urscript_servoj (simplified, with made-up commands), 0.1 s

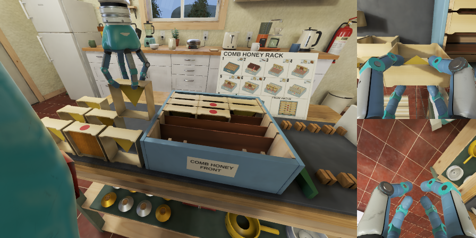R joints 53 100 -69 129 87 -68 21, 316 -424 213, 2 -2 -100, 92 38 1, 22, tips 0 -18 123, 18 0 123, 0 18 123, -18 0 123. L joints 29 102 -39 133 -87 74 33, 293 415 238, 0 0 -100, 98 -19 0, 54, tips 0 33 123, 34 0 123, 0 -35 123, -35 0 123. Torso joints 527. Base. Head 46 34. Camera 137 63 359, 58 59 -56, 72 -70 0
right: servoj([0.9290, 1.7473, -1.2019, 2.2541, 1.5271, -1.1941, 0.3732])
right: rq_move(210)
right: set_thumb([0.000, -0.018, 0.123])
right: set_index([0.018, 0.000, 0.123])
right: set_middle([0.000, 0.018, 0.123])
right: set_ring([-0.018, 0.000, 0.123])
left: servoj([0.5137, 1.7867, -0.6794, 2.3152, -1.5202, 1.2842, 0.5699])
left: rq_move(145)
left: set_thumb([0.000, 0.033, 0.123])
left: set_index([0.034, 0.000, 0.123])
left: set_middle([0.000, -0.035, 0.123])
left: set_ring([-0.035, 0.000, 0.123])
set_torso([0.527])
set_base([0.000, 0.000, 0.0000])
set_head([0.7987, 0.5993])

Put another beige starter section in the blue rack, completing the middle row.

right: servoj([0.9294, 1.7460, -1.2017, 2.2528, 1.5276, -1.1950, 0.3729])
right: set_index([0.019, 0.000, 0.123])
right: set_ring([-0.018, 0.000, 0.124])
left: servoj([0.6411, 1.6591, -0.6382, 2.2859, -1.4994, 1.4559, 0.6479])
left: rq_move(175)
left: set_thumb([0.000, 0.031, 0.123])
left: set_index([0.031, 0.000, 0.123])
left: set_middle([0.000, -0.031, 0.123])
left: set_ring([-0.032, 0.000, 0.122])
set_base([0.000, 0.000, 0.0002])
set_head([0.7973, 0.5993])
